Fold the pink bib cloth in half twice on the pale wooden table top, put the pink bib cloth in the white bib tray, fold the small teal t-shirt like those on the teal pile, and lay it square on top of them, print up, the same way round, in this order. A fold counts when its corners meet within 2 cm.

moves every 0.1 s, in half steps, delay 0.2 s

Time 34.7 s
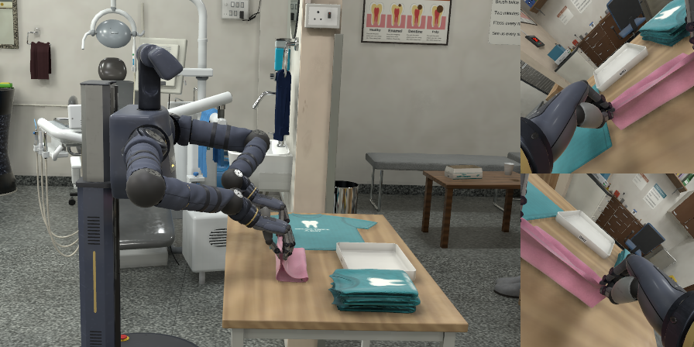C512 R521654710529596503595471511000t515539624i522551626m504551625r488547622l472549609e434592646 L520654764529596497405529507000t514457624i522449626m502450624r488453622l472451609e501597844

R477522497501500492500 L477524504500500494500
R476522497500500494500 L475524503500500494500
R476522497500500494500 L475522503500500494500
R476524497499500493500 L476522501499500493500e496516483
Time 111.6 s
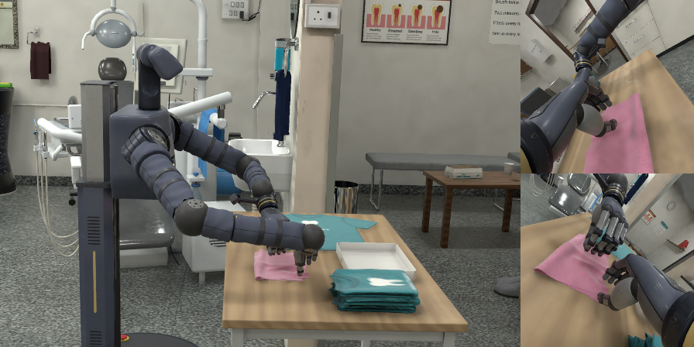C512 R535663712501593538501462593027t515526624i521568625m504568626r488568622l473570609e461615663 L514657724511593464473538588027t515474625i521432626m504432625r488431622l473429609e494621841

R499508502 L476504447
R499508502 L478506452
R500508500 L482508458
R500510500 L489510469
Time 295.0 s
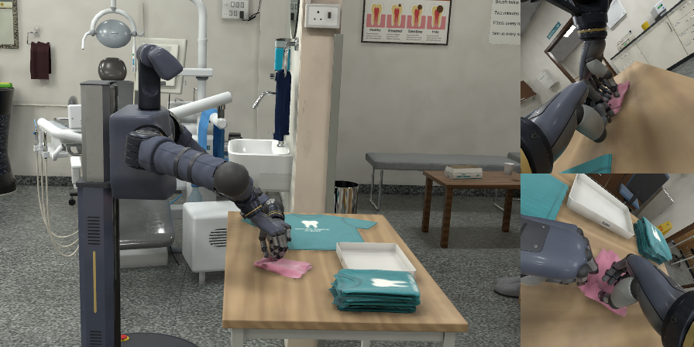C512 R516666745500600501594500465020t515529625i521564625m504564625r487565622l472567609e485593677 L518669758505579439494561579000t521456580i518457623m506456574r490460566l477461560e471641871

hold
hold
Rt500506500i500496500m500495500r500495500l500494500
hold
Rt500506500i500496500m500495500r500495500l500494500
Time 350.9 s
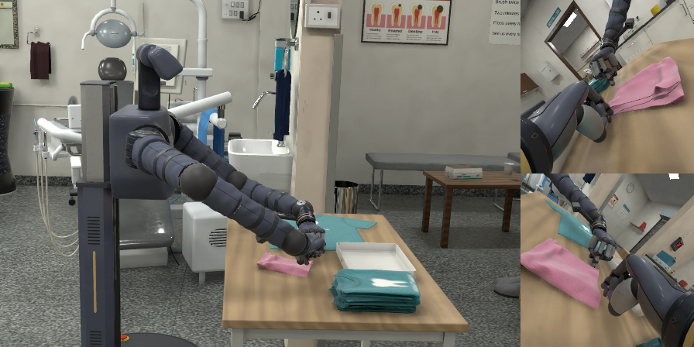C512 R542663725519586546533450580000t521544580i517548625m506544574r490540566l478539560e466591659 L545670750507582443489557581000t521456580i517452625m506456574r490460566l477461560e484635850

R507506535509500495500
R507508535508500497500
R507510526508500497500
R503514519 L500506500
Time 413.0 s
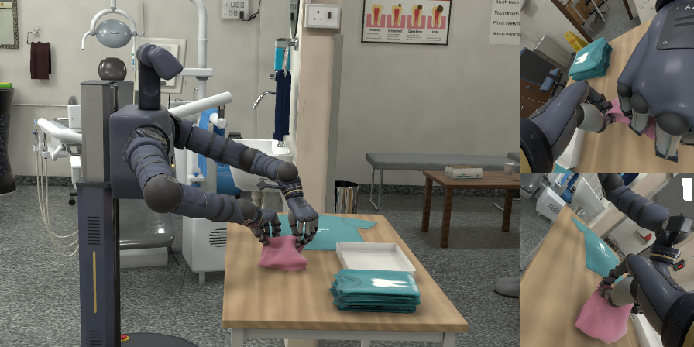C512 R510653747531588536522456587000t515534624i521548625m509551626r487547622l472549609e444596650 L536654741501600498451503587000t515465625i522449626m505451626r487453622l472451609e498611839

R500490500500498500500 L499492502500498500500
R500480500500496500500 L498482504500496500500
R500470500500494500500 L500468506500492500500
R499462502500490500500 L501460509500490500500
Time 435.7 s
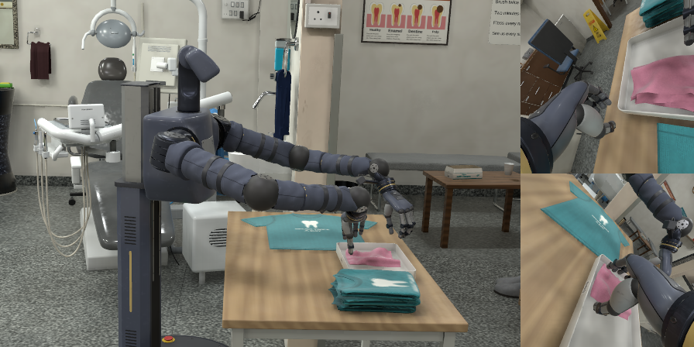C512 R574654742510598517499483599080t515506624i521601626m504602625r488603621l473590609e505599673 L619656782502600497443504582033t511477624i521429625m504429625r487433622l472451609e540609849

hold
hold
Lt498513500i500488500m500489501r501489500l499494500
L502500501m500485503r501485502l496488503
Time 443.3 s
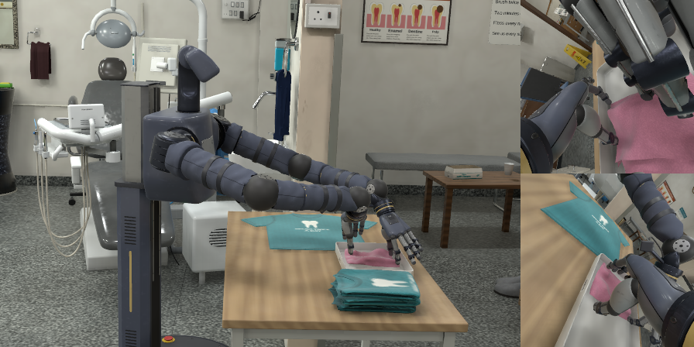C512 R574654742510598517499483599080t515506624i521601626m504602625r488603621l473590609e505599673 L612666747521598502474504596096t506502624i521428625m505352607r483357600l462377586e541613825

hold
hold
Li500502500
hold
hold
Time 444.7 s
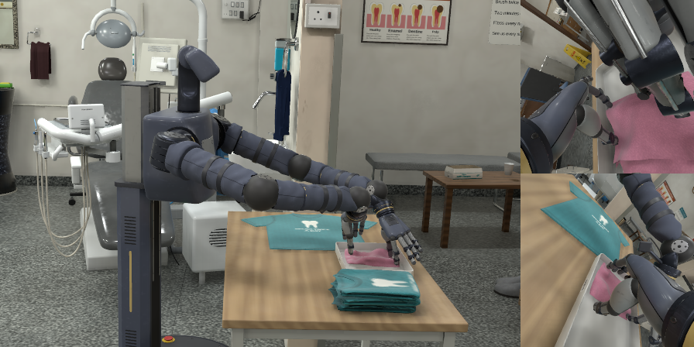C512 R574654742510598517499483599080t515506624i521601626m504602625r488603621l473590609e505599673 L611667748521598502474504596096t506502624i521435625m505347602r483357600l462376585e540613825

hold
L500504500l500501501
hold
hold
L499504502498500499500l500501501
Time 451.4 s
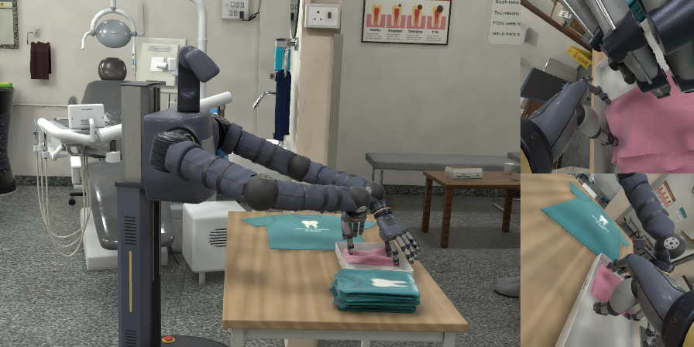C512 R574654742510598517499483599080t515506624i521601626m504602625r488603621l473590609e505599673 L610668750522598499474507596096t506504623i521427625m505347602r483357600l462378586e540614830

L503478503501502503500t501501500
L505478504502504505500
L507480505501504507500
L508482507501504507500
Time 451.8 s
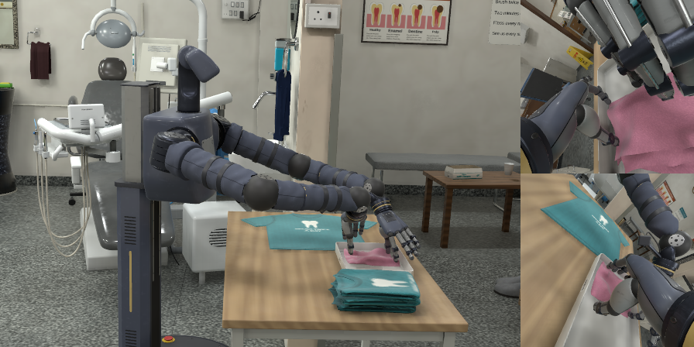C512 R574654742510598517499483599080t515506624i521601626m504602625r488603621l473590609e505599673 L611664751521598499474506596096t507505623i521427625m505347602r483357600l462378586e541612830

L508488507502502505500
L505492504503502503500
L504494502
L502498501500500500500
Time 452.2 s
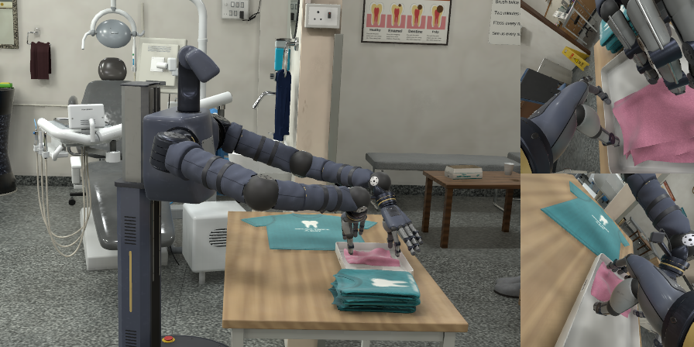C512 R574654742510598517499483599080t515506624i521601626m504602625r488603621l473590609e505599673 L612661752516599500476504597096t508505623i521427625m505347602r483357600l462378586e542610827

hold
hold
L503482508498496506500t507498501i500497500m499522516r503525517l505508509
L508464512495492511500t507490501m499559523r505548521l510527521
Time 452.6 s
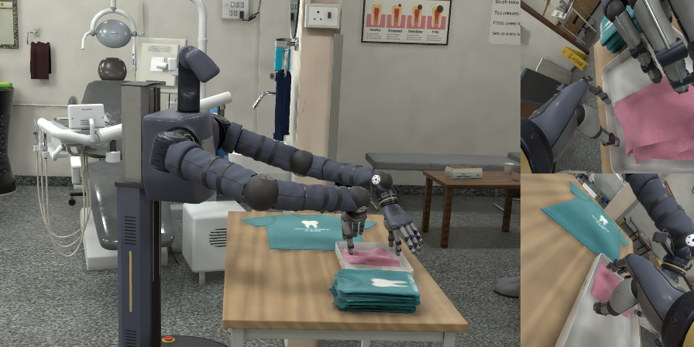C512 R574654742510598517499483599080t515506624i521601626m504602625r488603621l473590609e505599673 L613660752516599500477504597096t508505623i521427625m505347602r483357600l462378586e542609827

L511456515493492512500t506490501
L510460513494492510500m500535507
L507476509497496507500t501495501m500512501r500514501l502508504
Lt500496500m500513500r500513501l501511503
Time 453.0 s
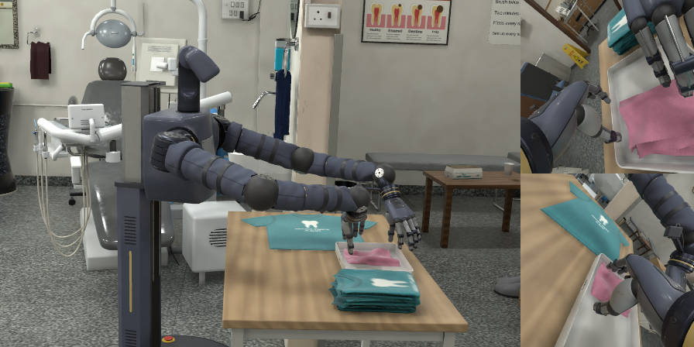C512 R574654742510598517499483599080t515506624i521601626m504602625r488603621l473590609e505599673 L614653755509600497472505596069t515497624i521424625m504401625r487402621l471401605e543606828

Lt500495500m500512500r500513500l501511502
Lt500493499m500512500r500512500l500511501
Lt500496500m500502500r500505500
Lt501492500i500505500m500502500r500504500l500505500
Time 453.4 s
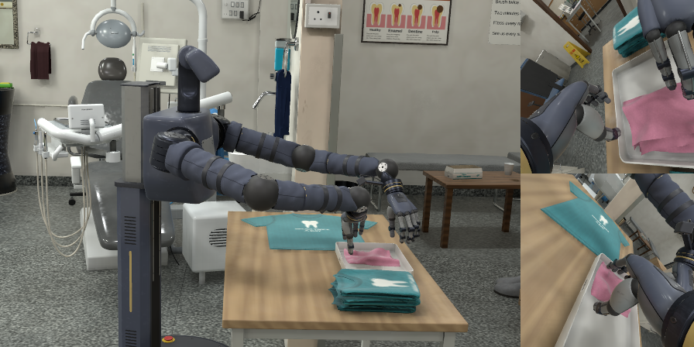C512 R574654742510598517499483599080t515506624i521601626m504602625r488603621l473590609e505599673 L615651756506600496471505595056t515491625i521424625m504416625r488417622l473415609e543605827

Lt500498500i501500500m500504500r500502500 B500500502
Lt500496500i500499500 B501500512
Lt499500500i500498500m500502500l500501500 B502500529
R500500504 L502500505500498500500t501486498i500506499m500502499 B504500546
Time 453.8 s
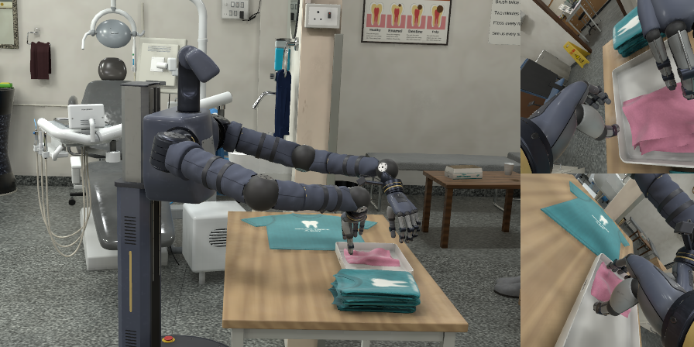C512 R574654743510598517498483598080t515506624i521601626m504602625r488603621l473590609e506599674 L615651756506600496470505595046t515484624i521426625m504420625r487423622l473421609e543605829

R501500507 L501500507t500499500i500500501m500501500 B505500556
Lt501491499i500504500m500504500 B505500558
Lt499506501i500496501m500501501 B504500552
Li500498500 B503500541
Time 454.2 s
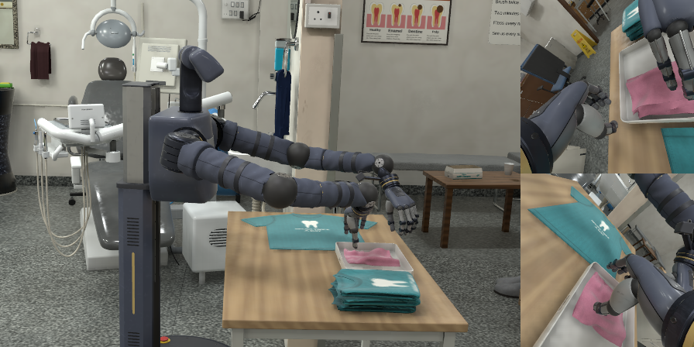C512 R580654764508598519484483597080t515506624i521601626m504602625r488603621l473590609e524599687 L618651783507600498456505590038t516478624i521426625m504423625r487423622l472421609e536605846

Lm500499500 B501500524
R500500496
L500498494
hold
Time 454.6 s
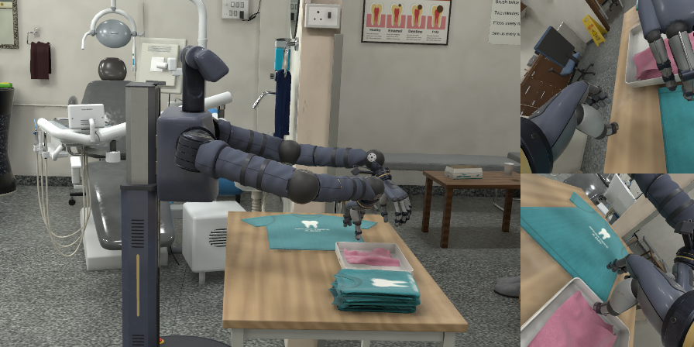C512 R582654779506598519474483595080t515506624i521601626m504602625r488603621l473590609e533599694 L618651802507600498447506584043t515482625i521424626m504424625r487423622l472421609e531605854

L500500500
hold
hold
hold
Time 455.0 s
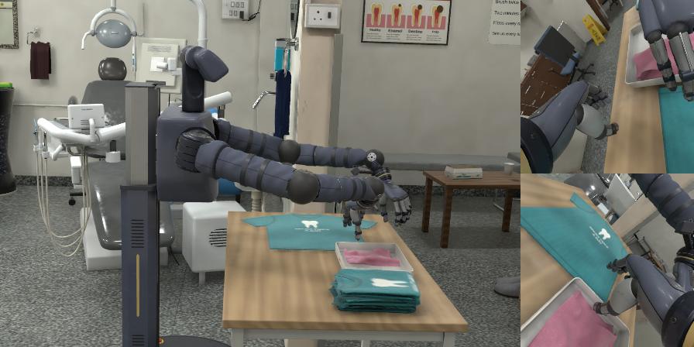C512 R582654778506598519474483595080t515506624i521601626m504602625r488603621l473590609e532599694 L618651801507600498447505585044t515482625i521424626m504424625r487423622l472421609e531605853

R501498492500502500500t500503500i500500499m500497500r500496500l500497500 L500500496
R505498483497504501500t500504500i500492500m500488500r500488500l500496500 L500500494
R509496473497508501500m500488500r500488500 L499498491
R514496467497510501500t500503500i500494499m500488500r500488500 L499496487
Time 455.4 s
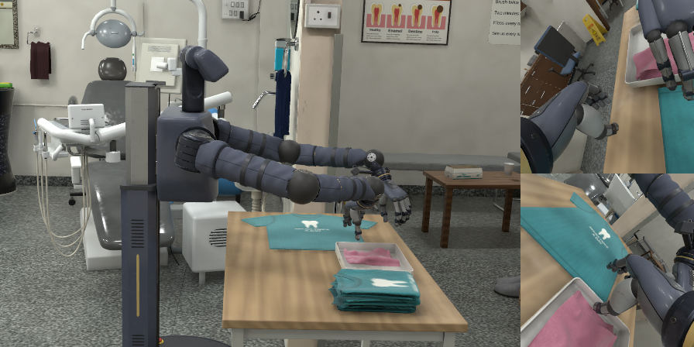C512 R582654777506598519475483595078t515507624i521599626m504601625r488601621l473587610e532599693 L618651801507600498447505585044t515482625i521424626m504424625r487423622l472421609e531605852

R518496460495512502500i500494499m500489500r500490500l500499499 L500498483
R522496457493512501500i500491499m500495500r500495500l500499500 L500500483
R523498460495512502500i500491500m500495500r500496500 L502500486
R524500462495514502500t500509499i500499500 L503500488
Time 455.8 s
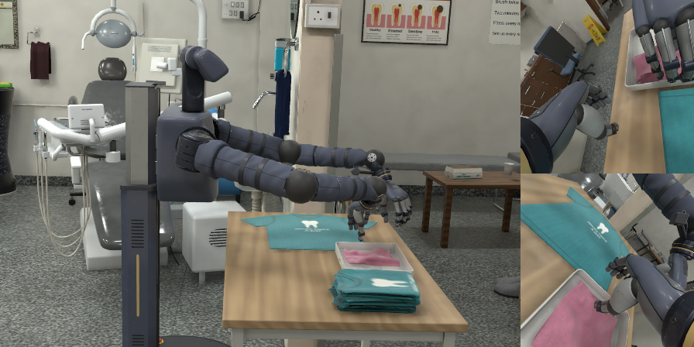C512 R586653769506599515483486598061t515511624i521589626m504585625r488585622l473585609e530597689 L618651798507600498447505585044t515482625i521424626m504424625r487423622l472421609e531605850

R527502466493512501500t499501500i500498500m500498500 L503500488499502502500
R530504469493510501500t500508500i500494500m500497500 L503500488499504502500
R531510472495508502500t500496500i500497500m500500499 L504504491500506504500
R532516474494506504500m500501500 L504508491500508504500
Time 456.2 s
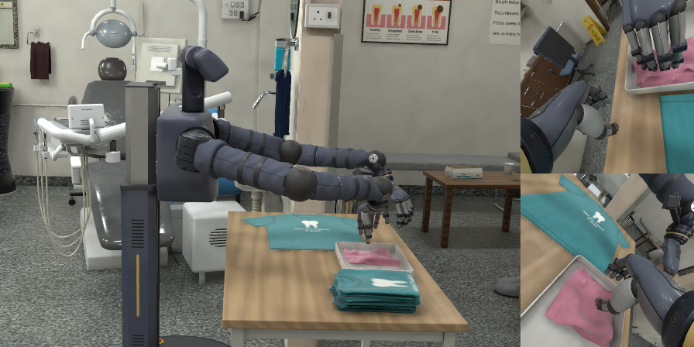C512 R591654761506599510493490599053t515515624i521584625m504582625r488583622l473585609e530596688 L618651795506600498448505585044t515482625i521424626m504424625r487423622l472421609e532604846

R532520479492506503500i500502500m500501500 L505508493498506504500
R530520484493504501500 L504508495498506504500
R522516488496504500500 L503506497
R516512492 L502502496499504502500
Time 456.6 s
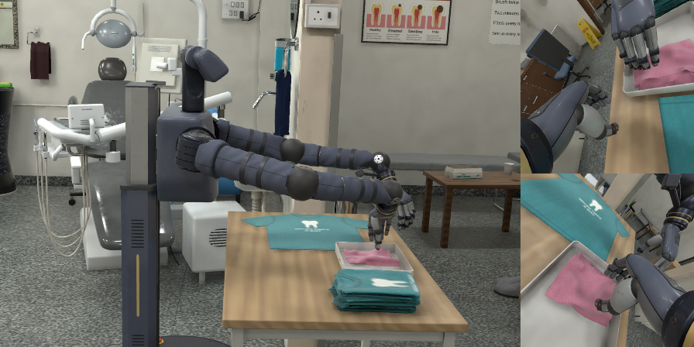C512 R598657755504600505498495600055t515512624i521581626m504582625r488583622l473585609e533597694 L619652793503600497452504588044t515482625i521424626m504424625r487423622l472421609e533600837

hold
hold
hold
R500502500
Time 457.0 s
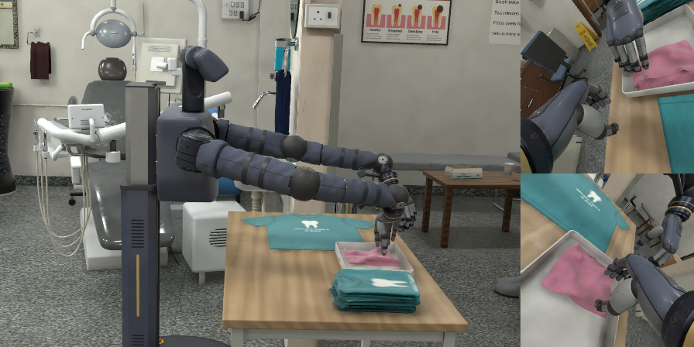C512 R601660753503600504499496600055t515512624i521582626m504582625r488583622l473585609e533598696 L619653792501600496454504589044t515482625i521424626m504424625r487423622l472421609e534597831

R501506498 L500500500
R501510498501500503500
R503512499
R503516499
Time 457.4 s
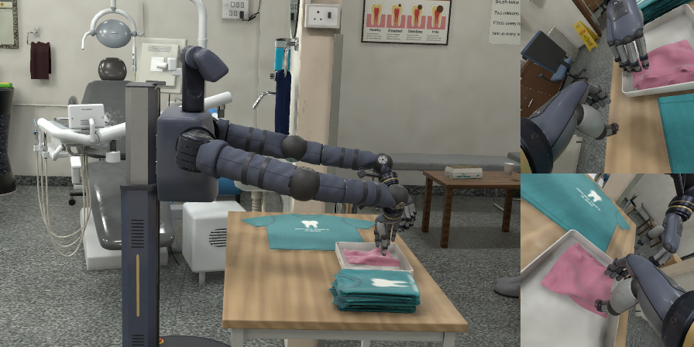C512 R601660753503600504499496600055t515512624i521582626m504582625r488583622l473585609e533598696 L619653793501600497454504589044t515482625i521424626m504424625r487423622l472421609e534597831

R501518498502500501500
R501518498
R501518498
R500518500
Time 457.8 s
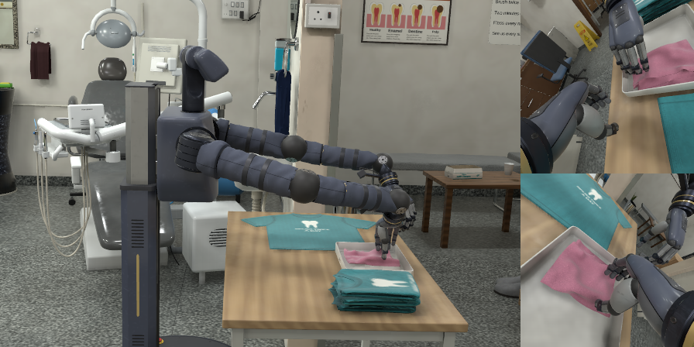C512 R602664753502600505499495600055t515512624i521582626m504582625r488583622l473585609e534601698 L619653793501600496454504589044t515482625i521424626m504424625r487423622l472421609e534597831

R500514500
R500510500
R500506500
R498506499
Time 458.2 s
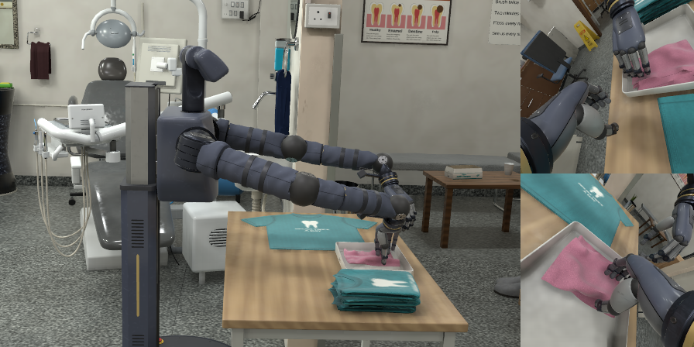C512 R602668753502600505499495600055t515512624i521582626m504582625r488583622l473585609e534602699 L620653793501600496454504589044t515482625i521424626m504424625r487423622l472421609e534597831

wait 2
Rt500500501
Ri500509500m500509500r500508500
Ri500505501m500515501r500514500
Ri500504500m500515500
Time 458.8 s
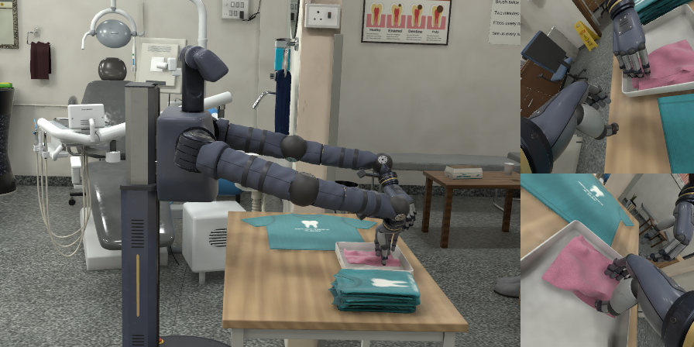C512 R602668753502600505499495600055t515512624i521582626m504582625r488583622l473585609e534602699 L619653793502600496454504589044t515482625i521424626m504424625r487423622l472421609e534597831

Ri500503501m500515500r500510500
Rm500511499r500507500
Ri500503501r500506500
Ri500505500r500506500
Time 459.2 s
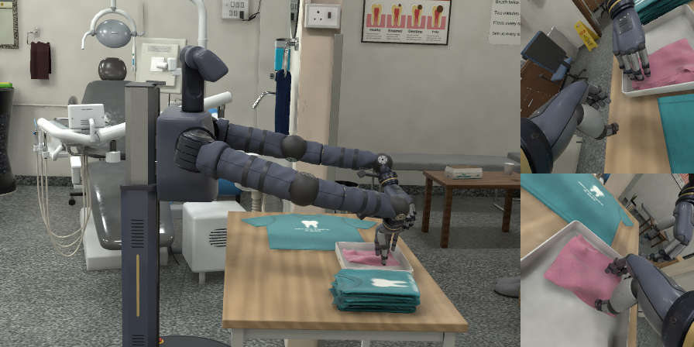C512 R602667753502600505499495600068t515512625i521589626m504600626r488599622l473585609e534602699 L619653793502600496454504589044t515482625i521424626m504424625r487423622l472421609e534597831

Ri500506499
Ri500507499
Ri500505499
hold
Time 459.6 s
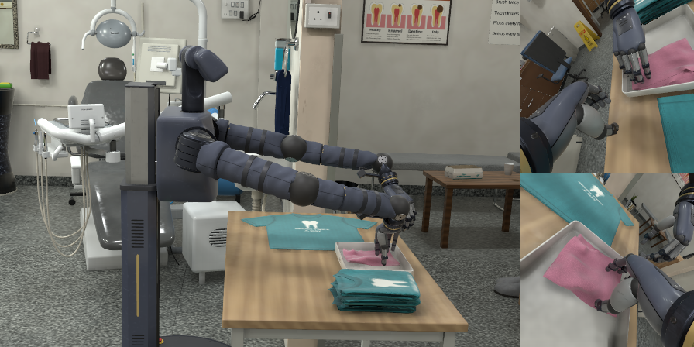C512 R602667753502600505499495600074t515512625i521595626m504605625r488606622l473585609e534602699 L619653793502600496454504589044t515482625i521424626m504424625r487423622l472421609e534597831

Ri500503499
hold
Ri500502500
R500498500
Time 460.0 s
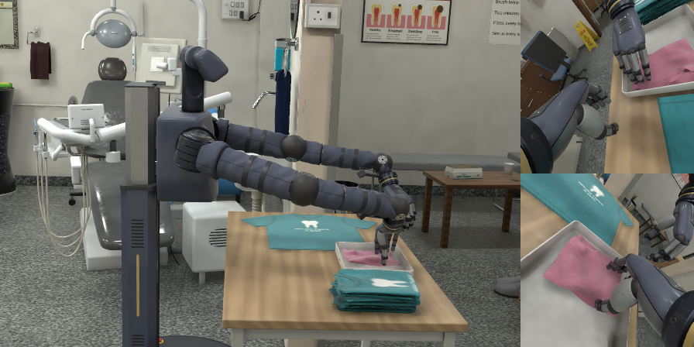C512 R602667753502600505499495600076t515512625i521601625m504605625r488606622l473585609e534602699 L619653793502600496454504589044t515482625i521424626m504424625r487423622l472421609e534597831

R500490500i500501500
R499478497502500501500i500502499
R497466497 L498500499501498498500
R489462489503500497500i500503499 L496498494501494498500
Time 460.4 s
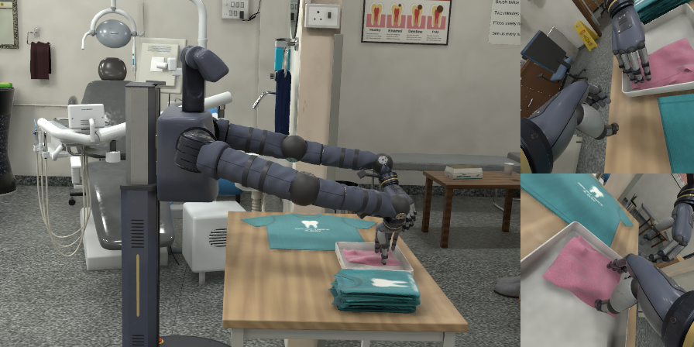C512 R602665753502600505499495600077t515512625i521601626m504605625r488606622l473585609e534601698 L620653793501600496454504589044t515482625i521424626m504424625r487423622l472421609e534597831

R478466480506500496500 L491500490498492499500
R469470470508500497500 L487500484498492499500
R466474467508500497500 L486502481498492499500e495516535
R466480467505500498500 L487500479498492499500e496508526
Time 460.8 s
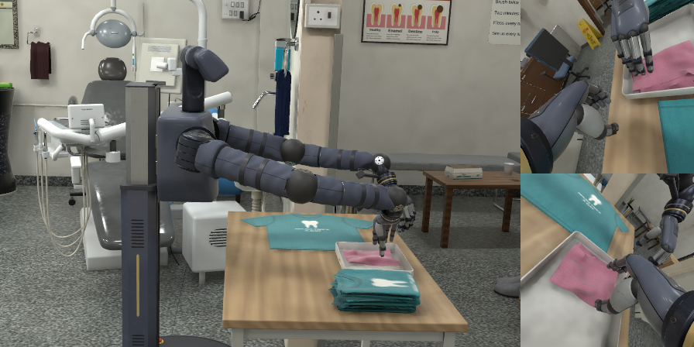C512 R598658749504600509499491600077t515512625i521603625m504605625r488606622l473585609e530598688 L618653790503600497449504586044t515482625i521424626m504424625r487423622l472421609e533603840

R467484469505500498500 L488500482498494499500
R467486469 L490502483498494499500
R465488469504500500500 L489502480498494499500
R463488468505500498500 L489500480498494499500
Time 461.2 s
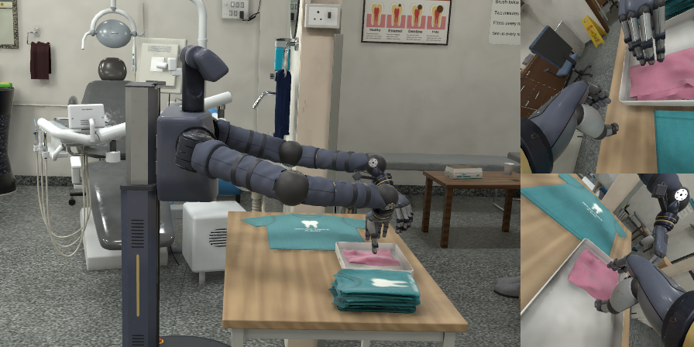C512 R590654742507599512499488599078t515512625i521603625m504605625r488606622l473585609e523596676 L615653786503600495445506583044t515482625i521424626m504424625r487423622l472421609e532605845

R463492468505500498500 L490500481498494499500
R465494469504500500500 L492502482500494500500
R470496473 L492502484500494500500
R478498480503500499500 L493502486498496499500
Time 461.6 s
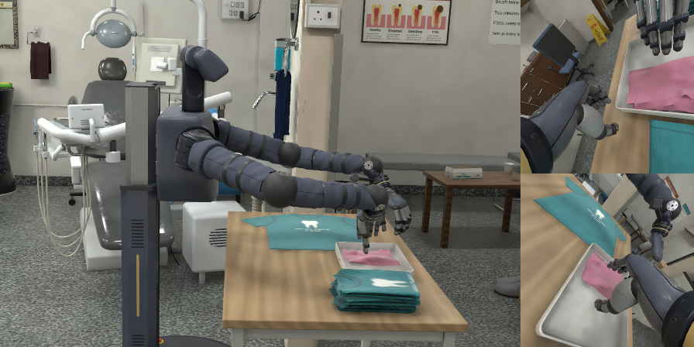C512 R583652735508598516499484599078t515512625i521603625m504605625r488606622l473585609e514596666 L613654782504600495441506580044t515482625i521424626m504424625r487423622l472421609e531606846

R484500487 L496502494
R492500493 L497500497
hold
hold
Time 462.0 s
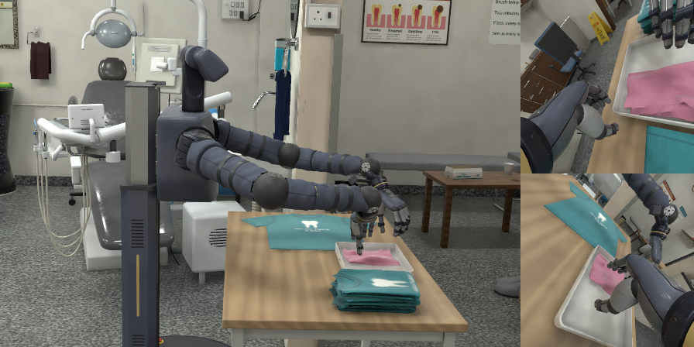C512 R579651732509598517499483599078t515512625i521603625m504605625r488606622l473585609e510596663 L612654780505600494440507579044t515482625i521424626m504424625r487423622l472421609e531607846

hold
Lt500501500i500498500
Lt500507501i501491502m500495501r500506498l500502500
Lt500517501i501482501m501485501r501522487l503516497
Lt500525499i502475499m502476501r502534467l506535482
Lt500523497i502482498m502476499r502529453l507538460
